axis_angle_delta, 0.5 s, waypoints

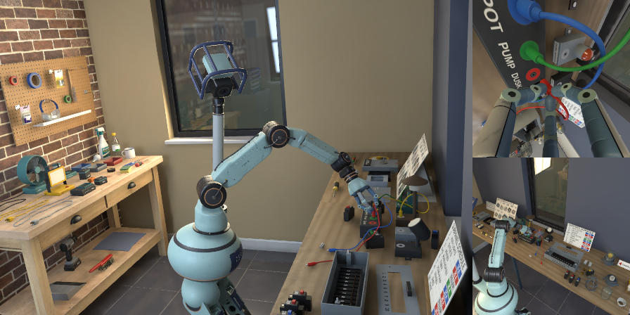R 637 223 126, 56 -38 -74, 61 -41 67, 8, tips 0 -17 147, 9 4 143, -9 4 143. Base. Camera 749 -1683 908, -34 90 -26, 94 33 -10

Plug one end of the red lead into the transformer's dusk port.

position: -0.6 -0.2 -1.2; gripper: 0.0; thumb: 0.0 0.0 0.0; index: -0.9 -0.2 -0.5; middle: 0.9 -0.1 -0.5
base: 0.0 0.0 0.0
